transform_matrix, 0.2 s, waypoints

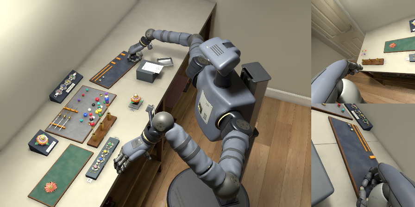R 286 -756 11, 4 0 -100, 99 -14 4, 1, tips 18 35 106, 19 57 108, 7 44 69, -10 40 61, -21 39 55. L 531 301 374, 0 0 -100, -100 0 0, 96, tips 15 12 123, 21 -106 124, 4 -106 125, -13 -107 122, -28 -104 102. Base. Camera 676 1073 1420, -20 -69 -69, -96 27 1
right matrix: 0.136 0.990 0.036 0.286 0.991 -0.136 -0.003 -0.756 0.002 0.036 -0.999 0.011; gripper: 0.001; thumb: 0.018 0.035 0.106; index: 0.019 0.057 0.108; middle: 0.007 0.044 0.069; ring: -0.010 0.040 0.061; little: -0.021 0.039 0.055
left matrix: 0.001 -1.000 -0.001 0.531 -1.000 -0.001 -0.001 0.301 0.001 0.001 -1.000 0.374; gripper: 0.096; thumb: 0.015 0.012 0.123; index: 0.021 -0.106 0.124; middle: 0.004 -0.106 0.125; ring: -0.013 -0.107 0.122; little: -0.028 -0.104 0.102
base: 0.000 0.000 0.000

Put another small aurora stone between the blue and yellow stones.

right matrix: 0.136 0.990 0.036 0.286 0.991 -0.136 -0.003 -0.756 0.002 0.036 -0.999 0.025; gripper: 0.000; thumb: 0.018 0.038 0.105; index: 0.019 0.053 0.106; middle: 0.007 0.044 0.064; ring: -0.010 0.041 0.058; little: -0.021 0.041 0.053
left matrix: 0.000 -1.000 -0.001 0.532 -1.000 0.000 -0.001 0.301 0.001 0.001 -1.000 0.374
